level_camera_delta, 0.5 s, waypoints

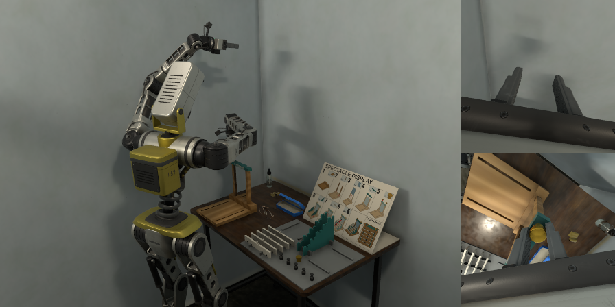R -27 748 2049, 0 100 0, 20 0 98, 24. L 1 169 2029, 82 17 55, 55 0 -83, 48. Base. Camera 1018, -2 33 94, 100 6 0

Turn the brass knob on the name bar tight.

R500500500500625500489 L500500500 B500500500
